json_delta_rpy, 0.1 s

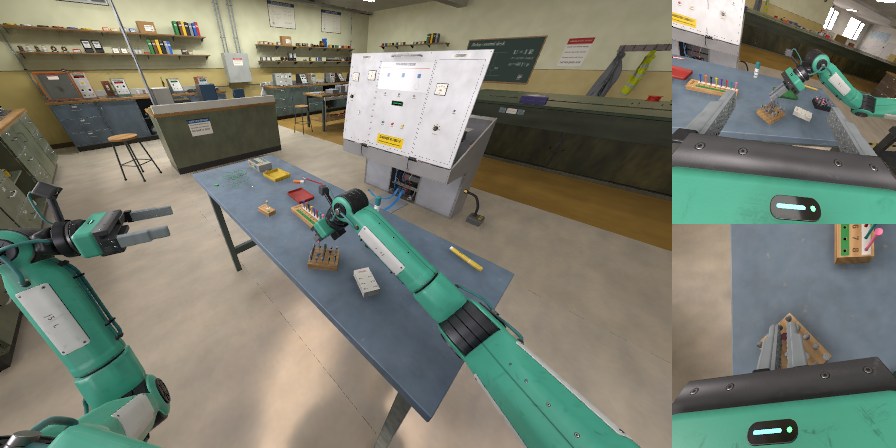R 689 185 104, 29 51 -81, 86 -51 -1, 8. L 457 457 289, 66 -75 -7, -73 -66 14, 110. Camera 141 20 565, 80 16 -59, 19 -98 0

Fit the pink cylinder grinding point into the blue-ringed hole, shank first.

{"right": {"position": {"x": 0.2, "y": 0.8, "z": -5.8}, "grip": 0.00}}
